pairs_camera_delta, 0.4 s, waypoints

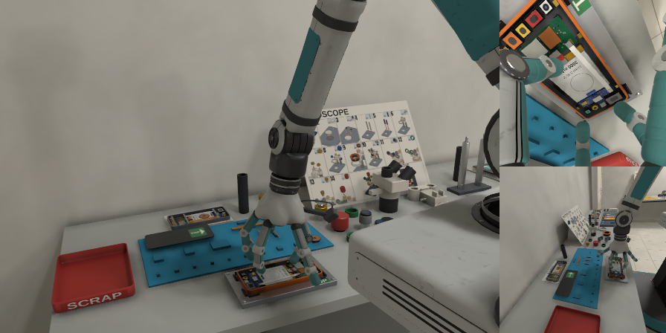R 49 189 859, -12 96 25, -93 -2 -36, 75, tips 0 -45 146, 110 -36 132, 27 37 146, -27 37 146, -113 -37 129. Base. Camera 501, -4 -95 -31

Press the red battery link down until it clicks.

position x=-5 y=+5 z=-1 rotation rx=-0.1 ry=+0.0 rz=+0.1 grip=-1 thumb thumb_x=+0 thumb_y=-1 thumb_z=+1 index index_x=+3 index_y=-1 index_z=-3 middle middle_x=+0 middle_y=+0 middle_z=+0 ring ring_x=+0 ring_y=+0 ring_z=+0 little little_x=+0 little_y=+0 little_z=+0 | base forward=+0 left=+0 turn_left=+0.0
